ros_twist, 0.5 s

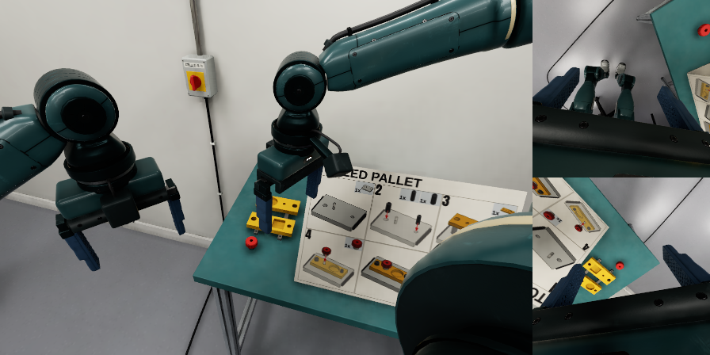R 357 -255 287, 0 0 -100, -22 98 1, 110. L 416 -20 287, 0 0 -100, 0 -100 0, 110. Base. Head -32 37. Camera 103 -46 593, 68 -43 -60, -53 -85 0

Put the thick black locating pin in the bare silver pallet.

right_twist: {linear: {x: 0.000, y: 0.000, z: 0.000}, angular: {x: 0.00, y: 0.00, z: 0.00}}
right_gripper: {position: 0.110}
left_twist: {linear: {x: 0.000, y: 0.000, z: 0.000}, angular: {x: 0.00, y: 0.00, z: 0.00}}
left_gripper: {position: 0.110}
cmd_vel: {linear: {x: 0.025, y: -0.164}, angular: {z: 0.398}}
head: {pan: 0.00, tilt: 0.00}
